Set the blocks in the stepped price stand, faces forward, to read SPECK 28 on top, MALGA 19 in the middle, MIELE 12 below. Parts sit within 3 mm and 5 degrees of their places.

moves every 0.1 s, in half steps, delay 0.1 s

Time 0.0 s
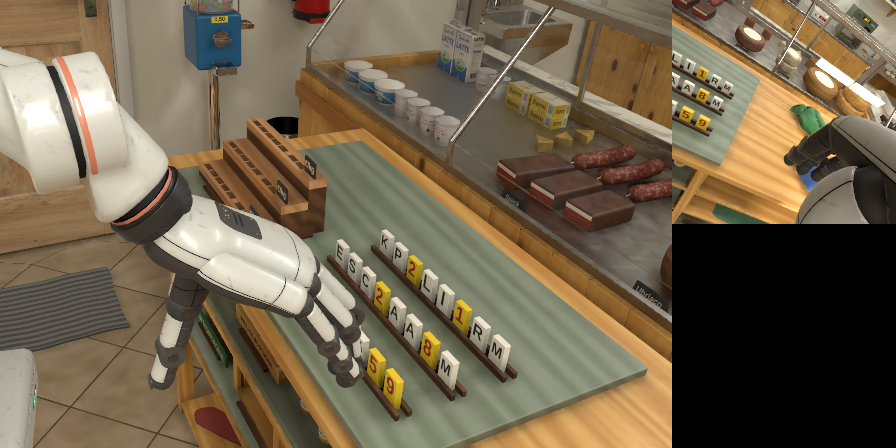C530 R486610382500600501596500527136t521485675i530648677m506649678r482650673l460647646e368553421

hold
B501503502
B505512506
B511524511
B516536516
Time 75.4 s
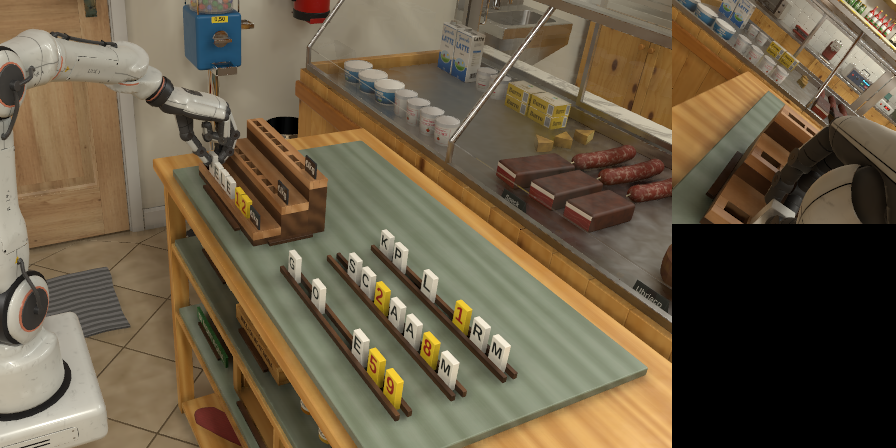C530 R442669615517598510587480545007t521552676i534581678m509581678r486561579l469559572e380587493

hold
R501498498
R501500498
R501506498501502503500
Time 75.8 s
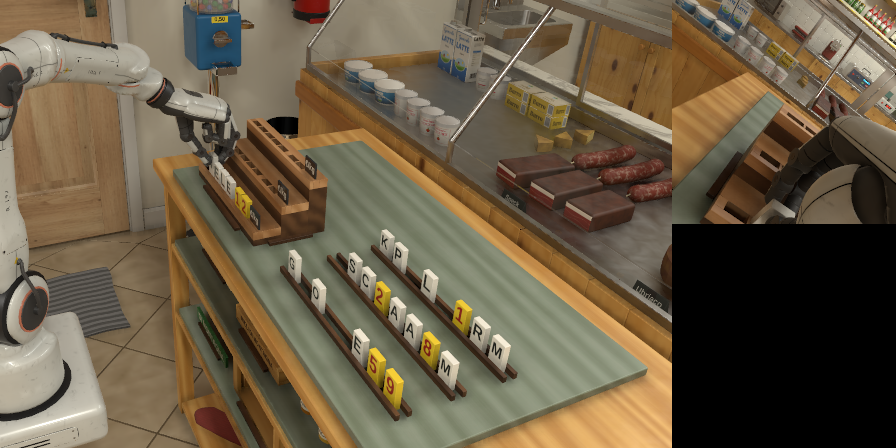C530 R442669615517598510587480545007t521552676i534581678m509581678r486561579l469559572e380587493

R501512498501504503500
R501510498
R501506498t501514496i498494498m500493497
R499502497t500505499i499498499m500498499
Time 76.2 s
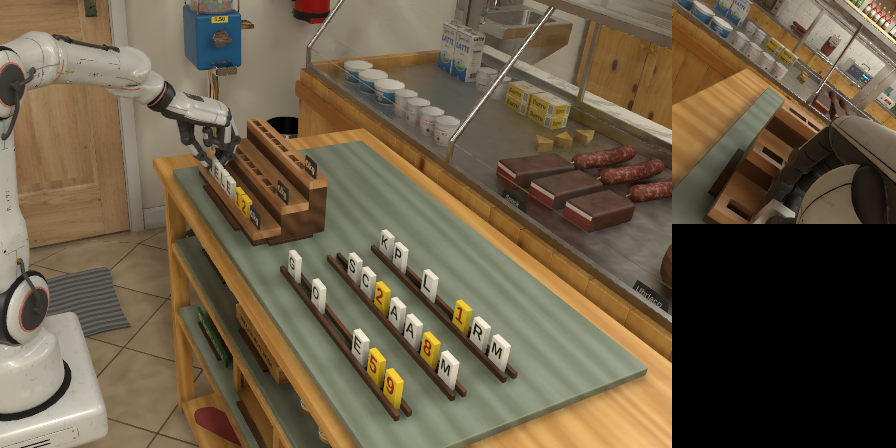C530 R442671615516598509588481544007t521552677i533581678m509581678r486561579l469559572e380587494

Rt500499500i500501500m500501500
Ri501501500
Rt500499500i501502500m500502500
Rt500498500i500502500m500502500
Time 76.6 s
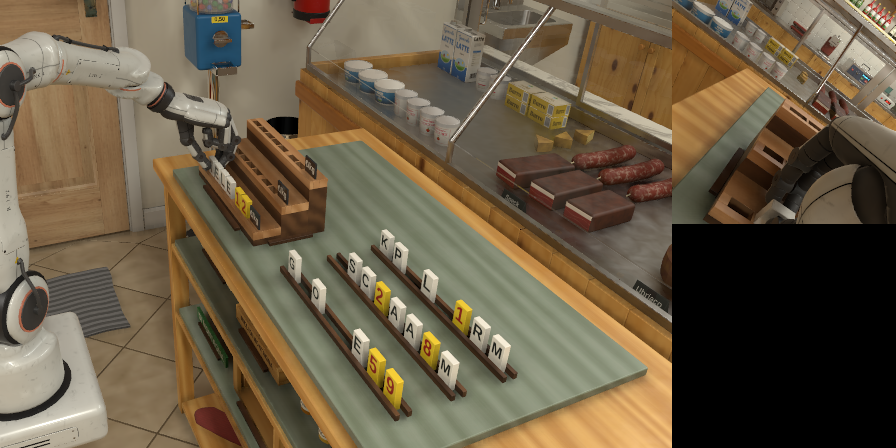C530 R442671615516598510588481544011t521550677i534582678m509582678r486561579l469559572e380587494

Rt500496500i500504500m500504500
Ri500502500m500505500
hold
Rm500505501
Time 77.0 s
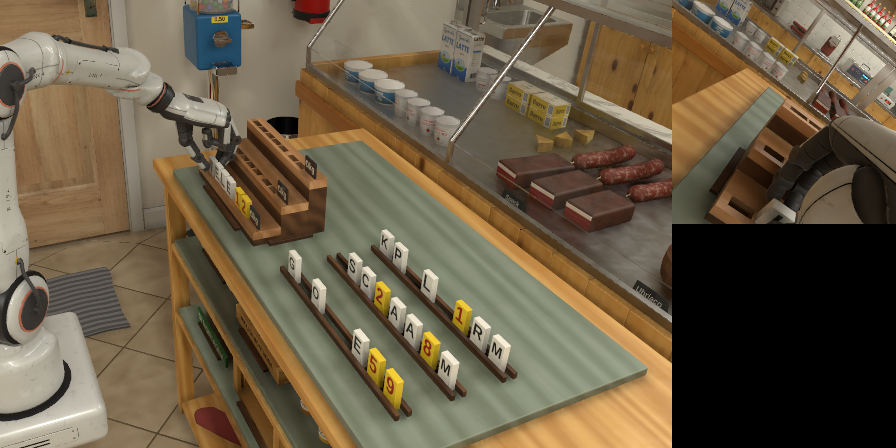C530 R442671615517598510588481544017t520546677i534585678m509584677r486561579l469559572e380587494

Rm500505501
R501496498
R499492497t500498500i500503500m500508502r500499502l500499502
R502474496t501497500m500508502r500498506l500498505
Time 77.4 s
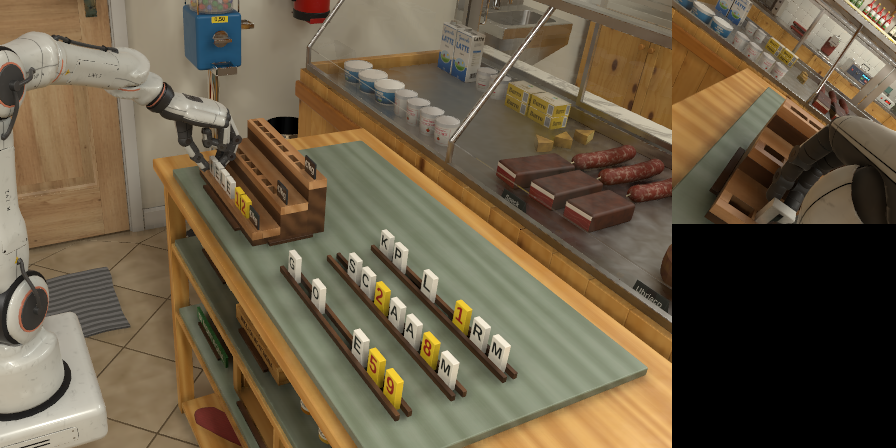C530 R442670615517598509588481544021t520545677i534587678m509588677r486560581l469559573e380587493

R506454492m500508502r500498505l501496506
R516438470m500503501r500498509l501498507
R528436445m500497500
R541452422i499501500m500496499r500499506l500501504
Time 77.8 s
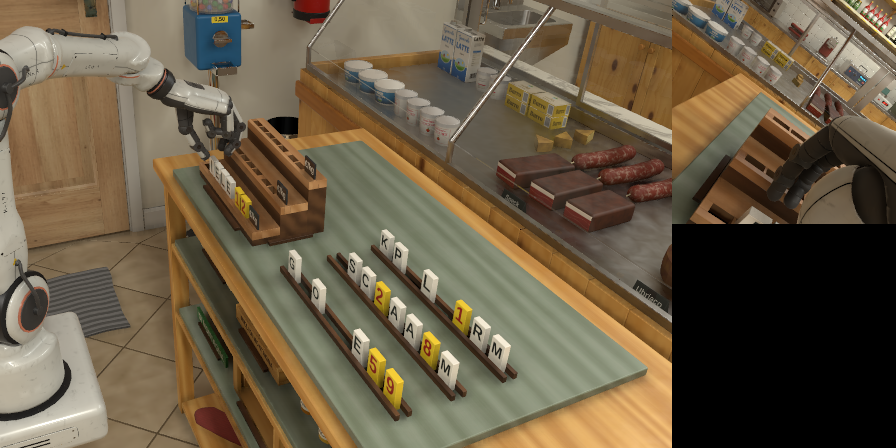C530 R445659609517598510588481544025t521544677i534588678m509593679r486558590l469556581e378586486

R552474409m500497499l500500502
R553492406r500500503l501500502
R554496404m500499500
R553498401499500497500l501499502
